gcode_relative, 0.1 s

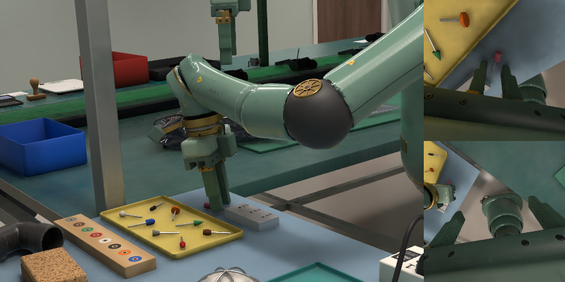R 475 -22 243, 0 0 -100, -3 -100 0, 110. L 494 157 17, -15 5 -99, -32 -95 0, 25. Camera 413 1291 418, 8 -96 -25, -100 -6 -6

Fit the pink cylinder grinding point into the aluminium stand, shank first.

G4 P0
